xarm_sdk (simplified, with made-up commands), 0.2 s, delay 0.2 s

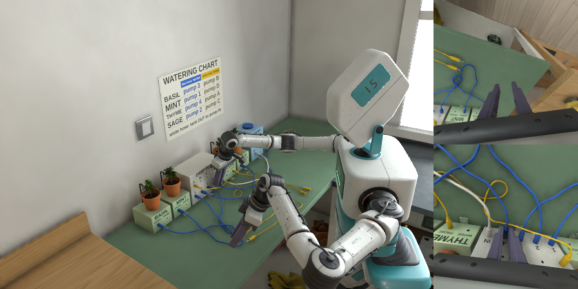R 646 -243 50, 28 -16 -95, 47 88 0, 13. L 496 231 135, 47 0 -88, 1 100 1, 31. Base. Camera 329 1154 955, 19 -88 -44, -98 -19 -6
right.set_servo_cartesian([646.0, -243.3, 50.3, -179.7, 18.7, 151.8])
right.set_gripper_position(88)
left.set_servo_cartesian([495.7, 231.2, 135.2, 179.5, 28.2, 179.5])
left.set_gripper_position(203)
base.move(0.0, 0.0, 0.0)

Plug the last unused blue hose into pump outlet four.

right.set_servo_cartesian([661.9, -251.6, 50.6, -179.9, 19.3, 151.7])
right.set_gripper_position(2)
left.set_servo_cartesian([496.4, 230.8, 134.8, 179.5, 28.2, 179.4])
base.move(-0.1, 0.1, 0.0)
